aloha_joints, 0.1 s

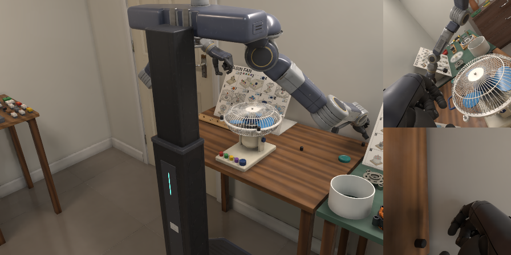R joints 54 49 -83 48 79 -16 -78, 646 -389 60, 45 -39 -80, 72 69 7, 14, tips 17 27 106, 17 67 107, 7 44 74, -10 41 66, -21 39 60. L joints 74 49 -69 109 102 -92 -56, 361 165 316, 1 -29 -96, -4 95 -29, 14, tips 17 -26 107, 17 -67 108, 7 -43 74, -10 -40 66, -21 -39 59. Torso joints 712. Base. Camera -843 -822 811, 63 64 -44, 69 -72 -6
[1.288, 0.848, -1.197, 1.902, 1.784, -1.608, -0.981, 0.15, 0.017, -0.026, 0.107, 0.017, -0.067, 0.108, 0.007, -0.043, 0.074, -0.010, -0.040, 0.066, -0.021, -0.039, 0.059, 0.945, 0.847, -1.449, 0.830, 1.387, -0.287, -1.365, 0.14, 0.017, 0.027, 0.106, 0.017, 0.067, 0.107, 0.007, 0.044, 0.074, -0.010, 0.041, 0.066, -0.021, 0.039, 0.060, 0.712, 0.000, 0.000, 0.000]

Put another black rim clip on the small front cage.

[1.288, 0.848, -1.198, 1.902, 1.784, -1.608, -0.981, 0.14, 0.018, -0.026, 0.107, 0.017, -0.067, 0.108, 0.007, -0.043, 0.074, -0.010, -0.040, 0.066, -0.021, -0.038, 0.059, 0.868, 0.843, -1.431, 0.744, 1.319, -0.212, -1.277, 0.15, 0.017, 0.026, 0.107, 0.017, 0.067, 0.107, 0.007, 0.043, 0.074, -0.010, 0.041, 0.066, -0.021, 0.039, 0.060, 0.712, 0.000, 0.000, 0.000]
